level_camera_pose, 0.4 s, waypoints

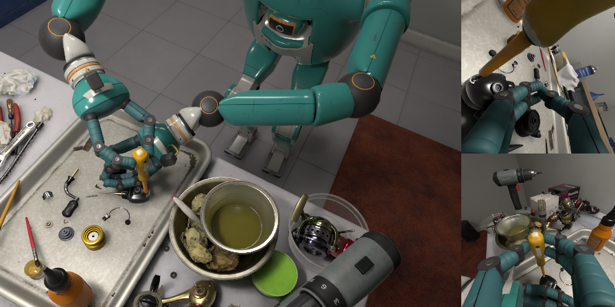R -108 479 327, 59 40 -71, -79 8 -61, 16, tips 0 -18 145, 12 14 145, -12 16 146. L -177 593 351, -79 35 -51, -53 -80 27, 0, tips 0 7 145, 12 -1 145, -12 -1 146. Camera 1375, 8 81 58, 100 -9 0
R473620332559540429421508439016t500500500i500500500m500500500 L456648338421535449447420527000t500500500i500500500m500500500

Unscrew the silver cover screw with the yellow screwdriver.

R473621332560540431423508437002t500524489i500481491m500483493 L456649337421535449447419526000t500497499i500498500
